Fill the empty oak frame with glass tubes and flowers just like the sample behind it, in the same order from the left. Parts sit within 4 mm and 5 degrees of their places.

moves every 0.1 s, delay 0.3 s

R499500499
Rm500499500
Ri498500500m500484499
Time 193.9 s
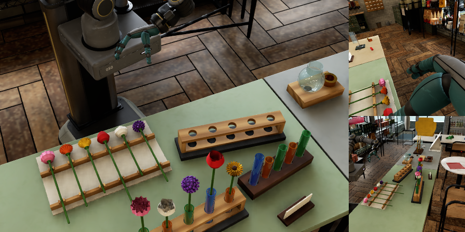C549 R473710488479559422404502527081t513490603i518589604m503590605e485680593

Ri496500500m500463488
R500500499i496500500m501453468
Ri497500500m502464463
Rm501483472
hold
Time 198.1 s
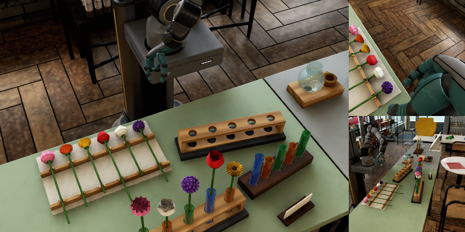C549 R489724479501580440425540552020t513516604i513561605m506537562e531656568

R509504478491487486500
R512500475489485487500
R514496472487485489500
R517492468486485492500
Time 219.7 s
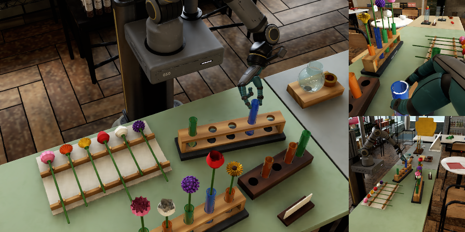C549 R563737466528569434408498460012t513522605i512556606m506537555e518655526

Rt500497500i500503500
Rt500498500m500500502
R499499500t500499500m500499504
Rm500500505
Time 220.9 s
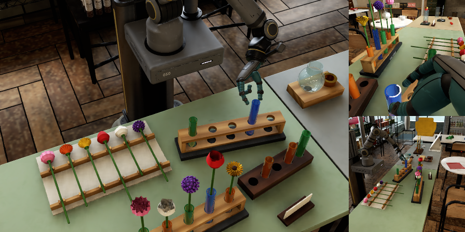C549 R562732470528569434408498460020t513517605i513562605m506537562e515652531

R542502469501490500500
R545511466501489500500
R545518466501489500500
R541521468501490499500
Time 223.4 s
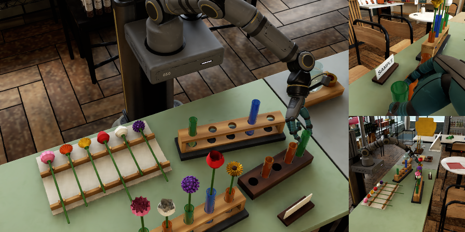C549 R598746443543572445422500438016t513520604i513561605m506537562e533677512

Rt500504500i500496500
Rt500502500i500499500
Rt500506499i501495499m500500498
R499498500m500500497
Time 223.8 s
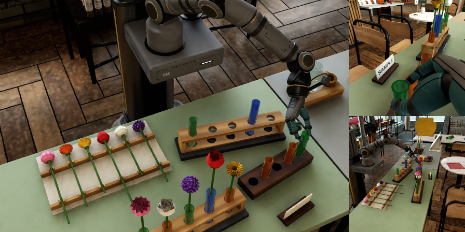C549 R598746443543572445422500438012t513523605i513558605m506537562e533677512

R499490500t500507498i501493499
R499480500m500500497
R497469500
R494464502m500500497
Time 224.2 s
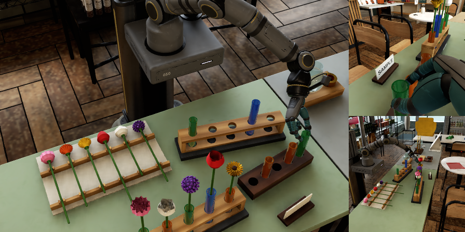C549 R598746443543572445422500438011t513524605i513557605m506537560e533677512

R485468505500502499500
R475475509500504499500
R463480513500506500500
R454482516500507500500
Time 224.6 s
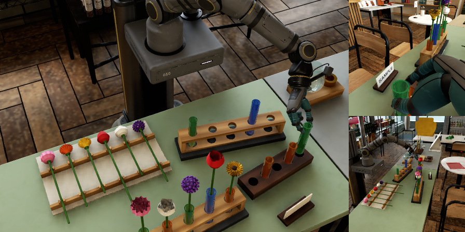C549 R597735444543572445421500438010t512524604i513557606m506537557e531672514

R447484518500508501500
R444486519500509500500
R444489520500509500500
R445490520500509500500
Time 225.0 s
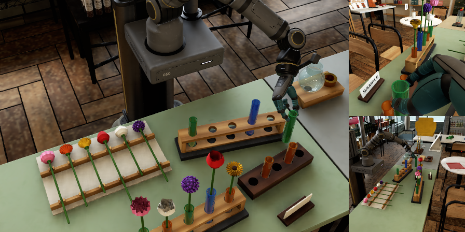C549 R584728449540571442417500444010t512524604i513557606m506537556e523662519

R446492520501508501500
R448493520501508501500
R457497517501507500500
R467502513500506500500
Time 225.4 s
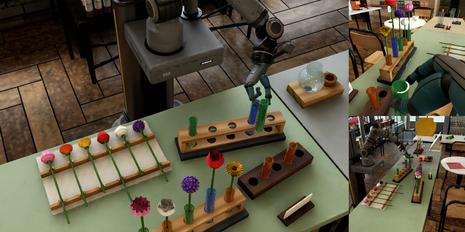C549 R564724456534571438412500452010t512524604i513557606m506537556e513652528

R480508507
R489512503t502506498m500500499
R496509501
hold
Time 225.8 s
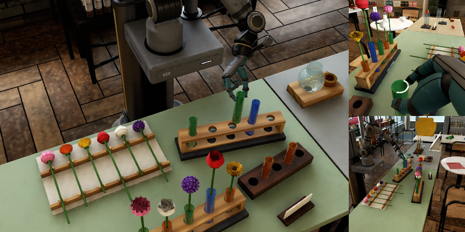C549 R549723462529571436409500459010t512524604i513557606m506537556e506647539

hold
hold
R500501499
R500502499501500502500
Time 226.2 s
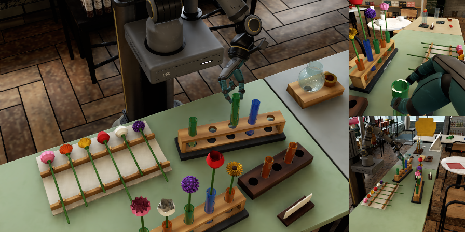C549 R548726463528571435408500460010t514524604i513557606m506537555e506647539

R500503499501500503500
R500503499500500504500
R501503499500500504500
R500504499
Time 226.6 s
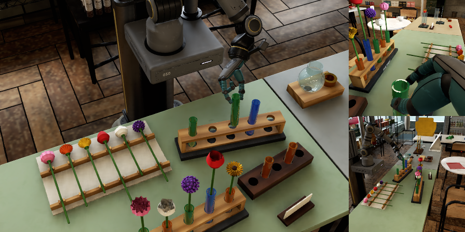C549 R548727463527572436408499460010t514524604i513557606m506537555e506647538

R500506499
R499506499
R499506500t500506499i501493498
R499504500
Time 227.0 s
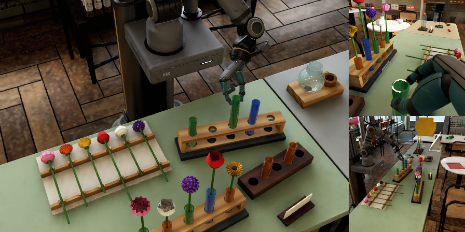C549 R548728462524573436408495460010t514524604i513557606m506537555e508648536

hold
hold
R500500499
hold
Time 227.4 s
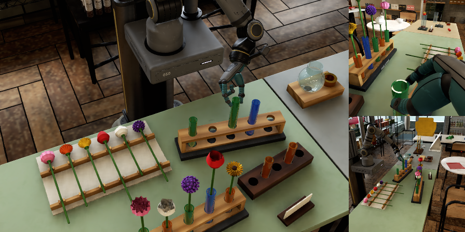C549 R548730462524573436408495460011t513524604i513556605m506537555e508648535

R500501499
R500509500
R500519501499500500500
R500528501
R500530500
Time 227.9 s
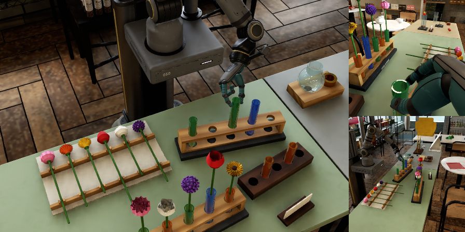C549 R548730462524573436408495460011t513524604i513556605m506537555e508649534

R499526500
R499518500t499505499i500496499
R499510500t500502500i500499500
Rt500499500i500501500
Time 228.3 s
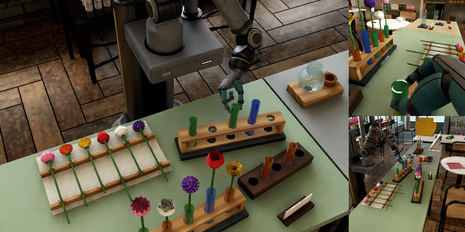C549 R548739463524572435408495460011t513524604i513556605m506537555e512651529

Ri500501500
Rt500498500i500502500
hold
R499499500t500498500i500502500
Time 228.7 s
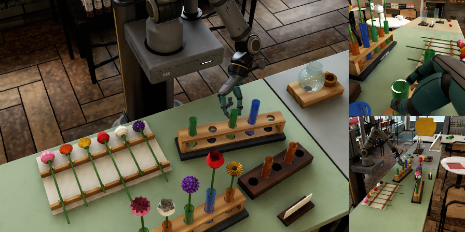C549 R548744463524572435408495460013t513522605i513558605m506537555e514653526

R497492506t500495500i500503500m500500503
R495485511m500500505
R496478513500499500500
R500474508500498500500m499500504
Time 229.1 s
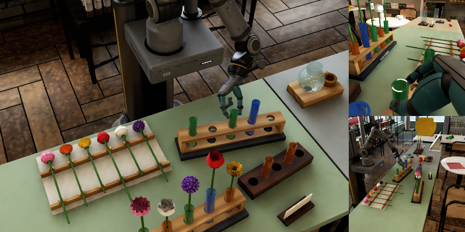C549 R548744463524572435408495460015t513521605i513560605m506537555e514653526

R510471497500497500500
R519471485500495499500m500500502
R528476474500494498500
R534485469500493498500m500500501
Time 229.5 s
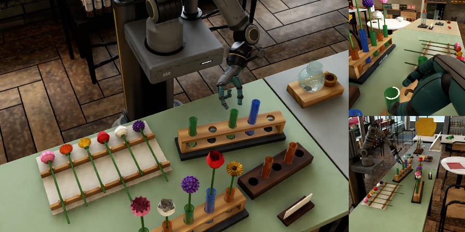C549 R548734466526572436409495458020t513517605i513562605m505537561e509649534

R539501467500492498500
R541515467500492498500e518522463
R543526469500491498500
R544530472500491498500
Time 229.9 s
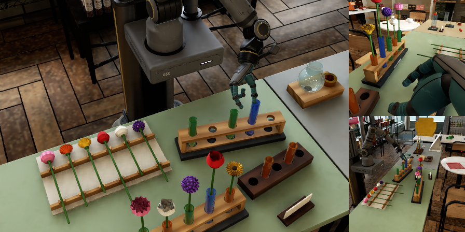C549 R560728457532572438413497451020t513517605i513562605m505537562e511651530

R542531477500491498500
R537529482500493498500
R528523487499494498500
R520515491499496498500
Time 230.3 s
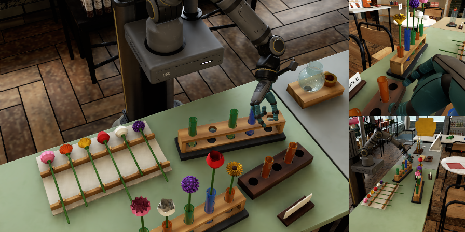C549 R575738446539572442418499442020t513517605i513562605m505537562e519661517

R510507495
R504503498500499499500
hold
hold
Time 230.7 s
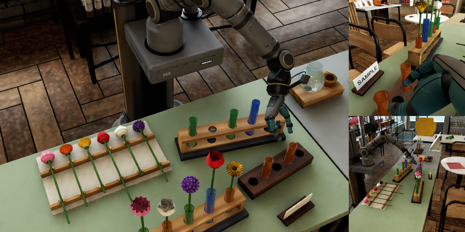C549 R583744443543571444421500438020t513517605i513562605m505537562e524667513

hold
R502505496
R506510491
R509515488
R510516487
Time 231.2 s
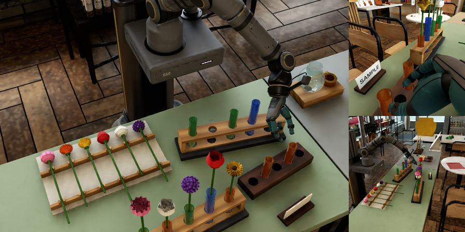C549 R584745443544570444422500438020t513517605i513562605m505537562e525668512

R508514489
R506510492
R503505495
hold
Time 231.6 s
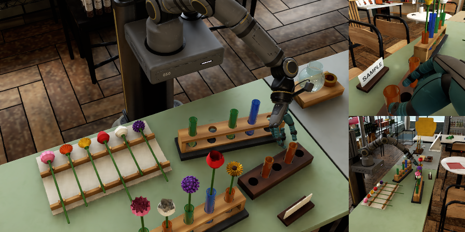C549 R587750439544571445422500438020t513517605i513562605m505537562e528675509

hold
Rt500503500i500497500
Rt500506500i500495500
Ri500495500
